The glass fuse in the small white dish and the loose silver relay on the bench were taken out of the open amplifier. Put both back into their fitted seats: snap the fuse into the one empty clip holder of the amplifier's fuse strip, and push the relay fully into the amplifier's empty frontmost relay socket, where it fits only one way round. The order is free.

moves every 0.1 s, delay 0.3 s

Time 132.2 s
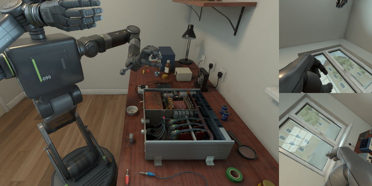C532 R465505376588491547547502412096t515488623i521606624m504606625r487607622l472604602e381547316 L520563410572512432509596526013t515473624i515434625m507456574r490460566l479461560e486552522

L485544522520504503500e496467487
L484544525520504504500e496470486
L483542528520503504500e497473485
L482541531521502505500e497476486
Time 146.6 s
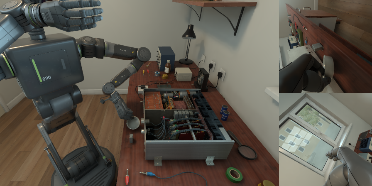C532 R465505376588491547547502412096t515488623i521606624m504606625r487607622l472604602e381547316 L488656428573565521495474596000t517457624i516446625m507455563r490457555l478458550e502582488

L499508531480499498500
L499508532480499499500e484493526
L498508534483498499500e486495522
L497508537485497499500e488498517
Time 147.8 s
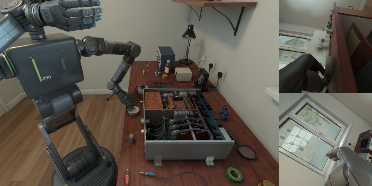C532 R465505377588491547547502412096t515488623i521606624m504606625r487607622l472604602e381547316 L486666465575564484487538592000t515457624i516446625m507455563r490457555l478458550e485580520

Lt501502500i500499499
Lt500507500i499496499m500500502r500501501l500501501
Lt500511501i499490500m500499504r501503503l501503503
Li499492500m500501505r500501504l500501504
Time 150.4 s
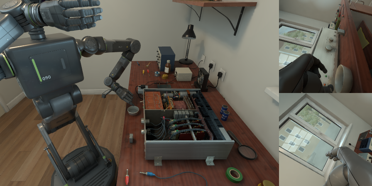C532 R465505377588491547547502412096t515488623i521606624m504606625r487607622l472604602e381547316 L485654457571570490471542586020t515478624i515429625m507457574r490460566l479461559e485574523

L499490463492485512500e512524470
L499491463492484511500e512526467
L500492464492485511500e509525466
L499494464492485512500
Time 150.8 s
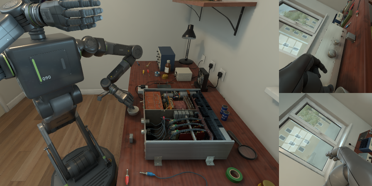C532 R465505377588491547547502412096t515488623i521606624m504606625r487607622l472604602e381547316 L485650442560580496447544573020t515478624i515429625m507457574r490460566l479461559e488583516

L500496466493485511500
L500497468493484511500
L501498468492484511500
L501499469492485511500
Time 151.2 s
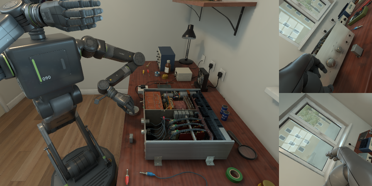C532 R465506376588491547547502412096t515488623i521606624m504606625r487607622l472604602e381547316 L484648428547588497426541554020t515478624i515429625m507457574r490460566l479461559e492593502

L501500469493485511500
L501501468492485511500e498514469
L501501468492485511500
L501501470492485511500
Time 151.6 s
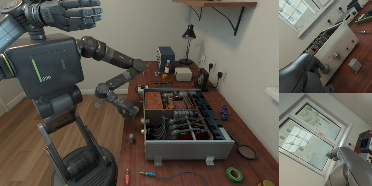C532 R465505376588491547547502412096t515488623i521606624m504606625r487607622l472604602e381547316 L485648415533594496411532532020t515478624i515429625m507457574r490460566l479461559e493601489

L501503472493486510500
L500507476496491506500
L500510480
L499508488
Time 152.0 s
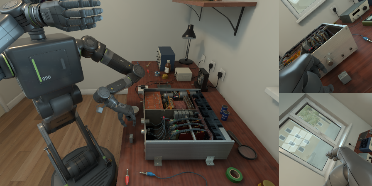C532 R465505376588491547547502412096t515488623i521606624m504606625r487607622l472604602e381547316 L485649402519598491402519509020t515478624i515429625m507457574r490460566l479461559e492607477

hold
hold
hold
hold
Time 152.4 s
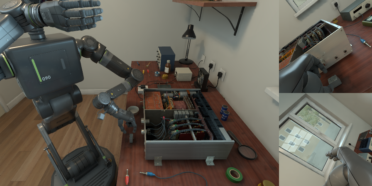C532 R465506376588491547547502412096t515488623i521606624m504606625r487607622l472604602e381547316 L485653395516598490401516503020t515478624i515429625m507457574r490460566l479461559e490611470

hold
L499499501
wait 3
L502505498t500497500i500503500
L504511497500499500500t500495500r500500499
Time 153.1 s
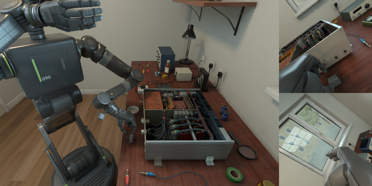C532 R465505376588491547547502412096t515488623i521606624m504606625r487607622l472604602e381547316 L485653395516598490401516503020t515478624i515429625m507457574r490460566l479461559e489611470

L504514497t500498500i500501500r499500500
L502512497499499500500t500498500i500501500r499500500
L501510499t500495499i500505499m500500498r500500498l500500498e500501499
L500509500t500499500i500500501m499500500r501500500l501500500
Lt500496499i500504499m499500499r501500499l500500499
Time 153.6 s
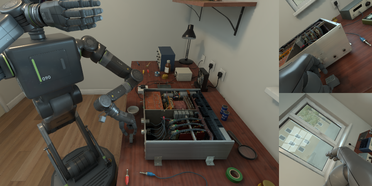C532 R465505376588491547547502412096t515488623i521606624m504606625r487607622l472604602e381547316 L486657394516598490401516502015t515474624i515431625m507457574r490460566l479461559e489612470

Lt500503500i500499500m500500502r500500501l500500501
L499499500
Lt500498501i500502501
Lt500497501
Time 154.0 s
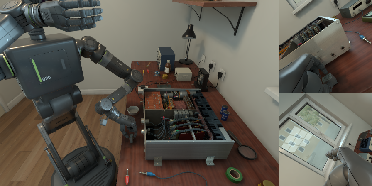C532 R465505376588491547547502412096t515488623i521606624m504606625r487607622l472604602e381547316 L487661394516598490401516502012t515471624i515433625m506457573r490460565l479461559e489613470

Lt500496500i500504500
Lt499495500i500506500
Lt499495500
Lt500496500i501506500
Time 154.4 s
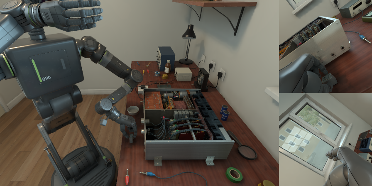C532 R465505376588491547547502412096t515488623i521606624m504606625r487607622l472604602e381547316 L487661394516598490401516502010t515471625i515435626m507457575r490460566l478461559e488613470

Lt501497499i501504499m500500499
Lt501495498i501507498m500500497r500500497l501500498
hold
Lt501491498i501508498m500500497r500500497l501500497
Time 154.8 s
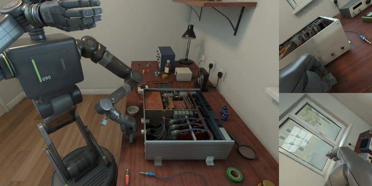C532 R465505376588491547547502412096t515488623i521606624m504606625r487607622l472604602e381547316 L487660394516598490401516502005t515468625i515438626m507457575r490460566l478461559e488613470

L499497500m500500497r500500497
L499494500t501492498m500500497l500500498
L500491500
L500490500m500500497r500499498l500499498
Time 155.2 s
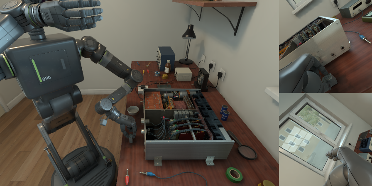C532 R465505376588491547547502412096t515488623i521606624m504606625r487607622l472604602e381547316 L487661394516598490401516502005t515468624i516439626m507457572r490460563l479461557e488613470

L500492501
L499495500
hold
hold
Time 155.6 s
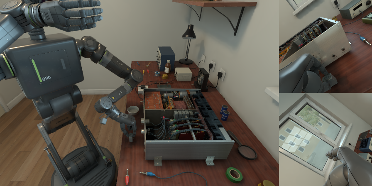C532 R465505376588491547547502412096t515488623i521606624m504606625r487607622l472604602e381547316 L487658394516598490401516502005t515468625i516439626m507457568r490460560l479460555e489612470

hold
L499488501
L499477502
L499472502
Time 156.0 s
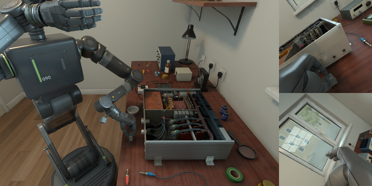C532 R465505376588491547547502412096t515488623i521606624m504606625r487607622l472604602e381547316 L487657394516598490401516502005t515468625i516439626m507457567r490459559l479460554e489612470

L499475502e506491497
L499477502e507489496
L499477501e519470489
L498471501e531444480
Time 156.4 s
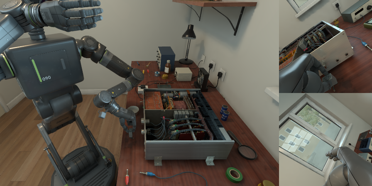C532 R465505376588491547547502412096t515488623i521606624m504606625r487607622l472604602e381547316 L487649394516598490401516502005t515468625i516439626m507457567r490459559l479460554e490611469

L500460503e534427478
L502455505e525432486
L505452507e517441496
L512456510501500499500e512446508
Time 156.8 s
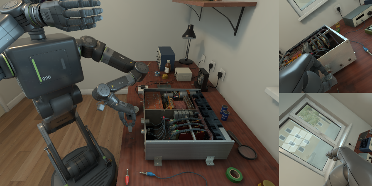C532 R465505376588491547547502412096t515488623i521606624m504606625r487607622l472604602e381547316 L486638395516598489401517502005t515468625i516439626m507457567r490459559l479460554e498598465

L522463514500500496500e508448519
L531476516500499494500e504462527
L538487518500499492500e501480535
L542496519500499491500e498493537
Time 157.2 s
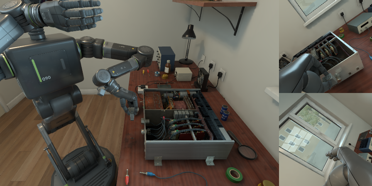C532 R465505376588491547547502412096t515488623i521606624m504606625r487607622l472604602e381547316 L490621398517598490402518502005t515468625i516439626m507457567r490459559l479460554e506573463

L542501519499499491500e496498536
L542503519499499491500e495500536
L541503518499500491500
L540504516499499491500
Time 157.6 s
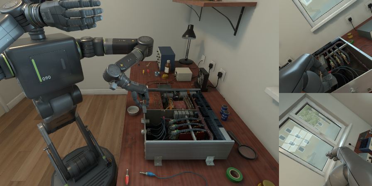C532 R465506376588491547547502412096t515488623i521606624m504606625r487607622l472604602e381547316 L507616405528595490404528500005t515468625i516439626m507457567r490459559l479460554e506563476

L538507513499499493500
L534510508500500495500
L532512504
L527512502500500499500
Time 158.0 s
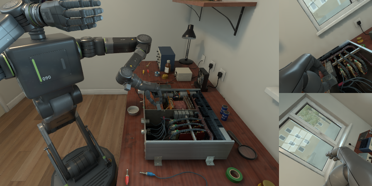C532 R465505376588492547547502412096t515488623i521606624m504606625r487607622l472604602e381547316 L524618412539591489408539499005t515468625i516439626m507457567r490459559l479460554e504563489

L523511501
L515507500
hold
hold
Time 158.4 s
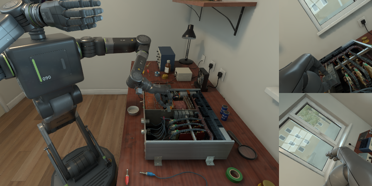C532 R465505376588491547547502412096t515488623i521606624m504606625r487607622l472604602e381547316 L537624414542590489409542499005t515468625i516439626m507457567r490459559l479460554e503565494

hold
hold
hold
hold
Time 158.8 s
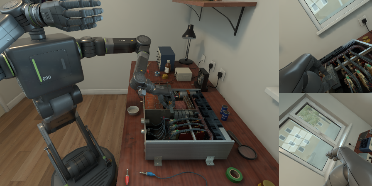C532 R465505376588491547547502412096t515488623i521606624m504606625r487607622l472604602e381547316 L540625414542590489409542499005t515468625i516439626m507457567r490459559l479460554e503566494

L498498499
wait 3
L500506500
L501513501
L501517501499500500500
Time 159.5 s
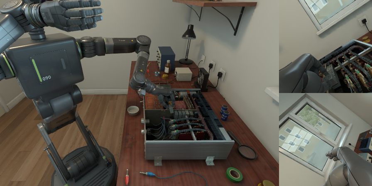C532 R465505376588491547547502412096t515488623i521606624m504606625r487607622l472604602e381547316 L540625414542590489409542499005t515468625i516439626m507457567r490459559l479460554e503566493

L501515501
L500511501
L500508501500501500500
L500507502
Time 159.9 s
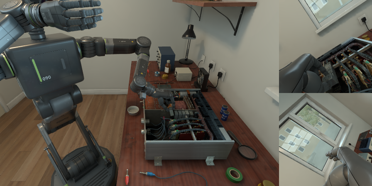C532 R465506376588492547547502412096t515488623i521606624m504606625r487607622l472604602e381547316 L541631414542590488409542498005t515468625i516439626m507457567r490459559l479460554e503567493

L500506502
L499503501
hold
hold
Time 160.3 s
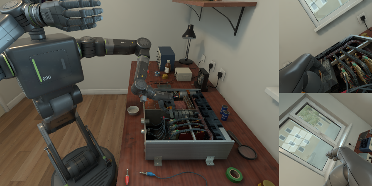C532 R465505376588491547547502412096t515488623i521606624m504606625r487607622l472604602e381547316 L541635415541590488409542499005t515468625i516439626m507457567r490459559l479460554e503569492

L499499500
L499500500501500500500
L499501500
hold
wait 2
